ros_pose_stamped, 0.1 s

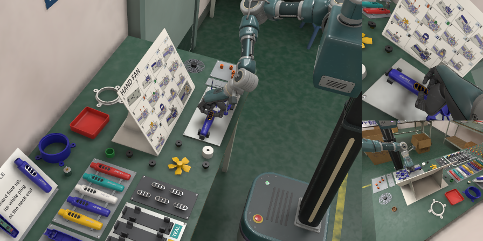R 427 80 791, -1 7 -100, 100 2 -1, 10, tips 18 29 106, 18 65 108, 6 44 74, -10 40 65, -21 39 59. Base. Camera 197 1239 1963, 20 -67 -72, -94 -34 5
pose: {position: {x: 0.4266, y: 0.0799, z: 0.7905}, orientation: {x: -0.701, y: -0.713, z: -0.022, w: 0.027}}
gripper: {position: 0.0105}
thumb: {thumb_x: 0.0178, thumb_y: 0.0286, thumb_z: 0.1061}
index: {index_x: 0.0180, index_y: 0.0645, index_z: 0.1078}
middle: {middle_x: 0.0065, middle_y: 0.0436, middle_z: 0.0741}
ring: {ring_x: -0.0100, ring_y: 0.0399, ring_z: 0.0655}
little: {little_x: -0.0215, little_y: 0.0393, little_z: 0.0594}
base: {forward: 0.0000, left: 0.0000, turn_left: 0.000}

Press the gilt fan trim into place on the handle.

pose: {position: {x: 0.4264, y: 0.0794, z: 0.7922}, orientation: {x: -0.704, y: -0.710, z: -0.009, w: 0.011}}
gripper: {position: 0.0104}
thumb: {thumb_x: 0.0177, thumb_y: 0.0292, thumb_z: 0.1062}
middle: {middle_x: 0.0065, middle_y: 0.0436, middle_z: 0.0736}
ring: {ring_x: -0.0100, ring_y: 0.0399, ring_z: 0.0663}
little: {little_x: -0.0212, little_y: 0.0394, little_z: 0.0596}
base: {forward: -0.0001, left: 0.0001, turn_left: 0.000}
